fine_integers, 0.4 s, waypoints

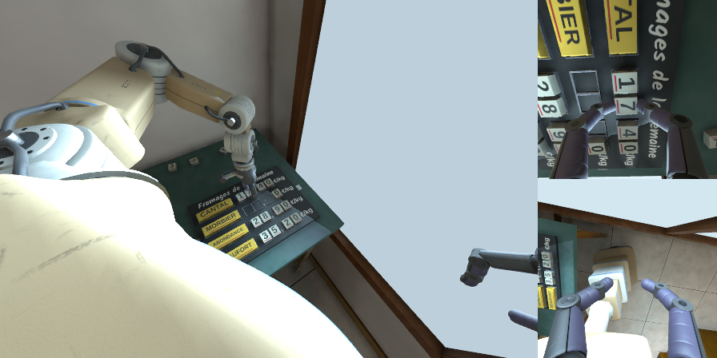R 293 -181 1134, 0 0 -100, -18 -98 0, 40, tips 0 -29 146, 0 28 147. L 303 336 888, 0 -1 -100, 32 95 -1, 25, tips 0 19 145, 0 -22 145. Base. Head 40 52. Camera 72 48 1433, 47 39 -79, 64 -77 0
29264,-18123,113397,-31287,2806,-60,4024,0,-2863,14585,0,2821,14694,30346,33638,88829,5027,30971,-162,2492,0,1945,14479,0,-2207,14513,0,0,0,6971,9120

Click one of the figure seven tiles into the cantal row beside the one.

29365,-18051,113397,-31302,2800,-90,3987,0,-2886,14590,0,2811,14699,30338,33625,89228,5014,30997,-123,2827,0,2270,14487,0,-2462,14552,14,-10,-9,6969,9120
